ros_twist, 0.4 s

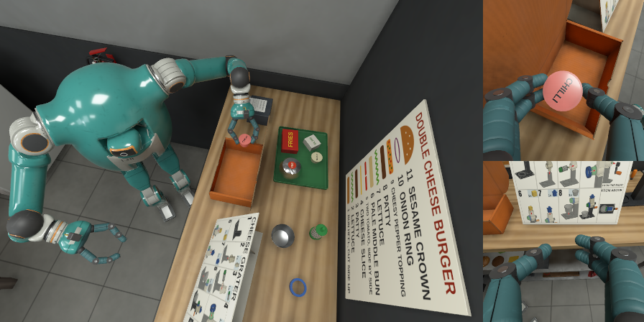R 464 -172 201, 60 59 -53, 70 -72 0, 31, tips 0 -25 146, 12 24 147, -12 24 147. L 341 378 179, 57 -27 -77, -42 -91 0, 41, tips 0 29 145, 12 -29 147, -12 -28 147. Base. Camera 743 71 959, -37 28 -89, 55 83 3

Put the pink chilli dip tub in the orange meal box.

right_twist: {linear: {x: 0.000, y: 0.000, z: 0.000}, angular: {x: 0.00, y: 0.00, z: 0.00}}
right_gripper: {position: 0.032}
right_thumb: {thumb_x: 0.000, thumb_y: 0.000, thumb_z: 0.000}
right_index: {index_x: 0.000, index_y: 0.000, index_z: 0.000}
right_middle: {middle_x: 0.000, middle_y: 0.000, middle_z: 0.000}
left_twist: {linear: {x: 0.106, y: -0.098, z: -0.110}, angular: {x: 0.02, y: 0.00, z: 0.27}}
left_gripper: {position: 0.026}
left_thumb: {thumb_x: 0.000, thumb_y: 0.000, thumb_z: 0.000}
left_index: {index_x: 0.000, index_y: 0.000, index_z: 0.000}
left_middle: {middle_x: 0.000, middle_y: 0.000, middle_z: 0.000}
cmd_vel: {linear: {x: 0.000, y: 0.000}, angular: {z: 0.000}}
